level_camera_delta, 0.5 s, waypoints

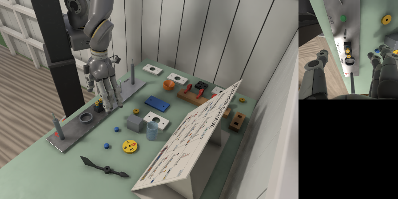R -185 578 648, -9 99 -13, 71 -3 -70, 126, tips 0 -76 181, 30 97 175, 0 74 183, -30 97 176. Base. Camera 665, 3 68 74, 100 -4 0

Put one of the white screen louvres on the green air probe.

R505495503500497500523t500491494i500484503m500508495r500485502 B500500500
